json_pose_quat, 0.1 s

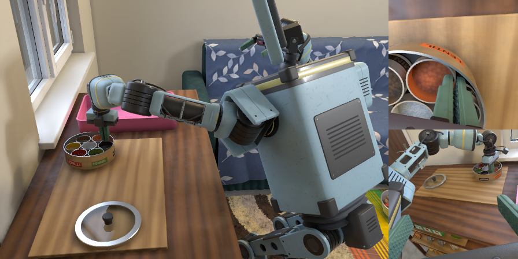R 365 -60 1196, 1 95 -30, 100 -3 -6, 110. L 586 500 882, 0 -2 -100, -74 -68 1, 4. Base. Camera -639 995 1625, 70 -53 -48, -60 -80 1
{"right": {"position": [0.365, -0.060, 1.196], "rotation": [0.428, -0.590, -0.551, -0.407], "gripper": 0.110}, "left": {"position": [0.586, 0.500, 0.882], "rotation": [0.006, 0.916, -0.402, 0.005], "gripper": 0.004}, "base": [0.000, 0.000, 0.000]}

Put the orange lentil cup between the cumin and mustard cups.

{"left": {"gripper": 0.019}}
